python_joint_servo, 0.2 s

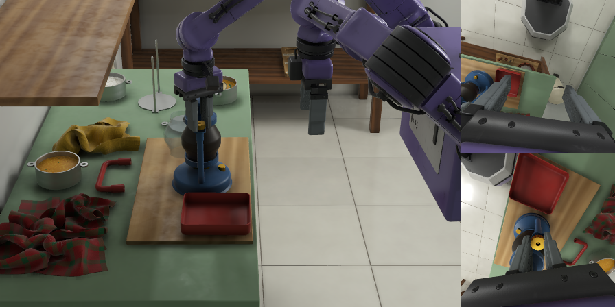R joints 145 0 0 91 17 -63 78, 550 -247 206, 0 -1 -100, 88 48 0, 24. L joints 135 18 78 108 102 99 -128, 343 -18 332, 0 0 -100, 0 100 0, 94. Torso joints 734. Base. Camera 569 1257 972, -5 -87 -49, -100 6 0
right.servo_j([2.525, -0.006, -0.004, 1.584, 0.299, -1.100, 1.369])
right.gripper.move(0.024)
left.servo_j([2.357, 0.321, 1.367, 1.885, 1.775, 1.723, -2.236])
left.gripper.move(0.094)
torso.move(0.734)
base.move(0.000, 0.000, 0.000)

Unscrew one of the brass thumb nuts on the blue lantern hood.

right.servo_j([2.514, 0.124, 0.107, 1.577, 0.104, -1.123, 0.881])
right.gripper.move(0.000)
left.servo_j([2.357, 0.320, 1.366, 1.883, 1.775, 1.724, -2.238])
